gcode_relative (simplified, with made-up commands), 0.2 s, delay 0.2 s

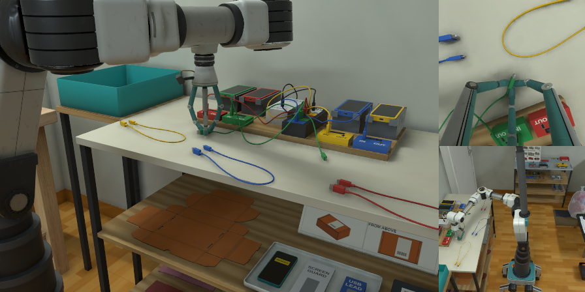R 623 -42 12, -1 -1 -100, 82 57 -1, 9, tips 0 -14 199, 7 4 198, -9 5 198. Base. Camera -305 -700 403, 78 51 -36, 55 -84 0

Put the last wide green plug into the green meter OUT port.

G91 G1 X0.2 Y-1.8 Z25.7 A0.0 B0.0 C2.0 S0.0
M100 (thumb) 0.0 10.3 -4.2
M100 (index) -13.5 -8.2 -5.8
M100 (middle) 13.2 -7.2 -5.2
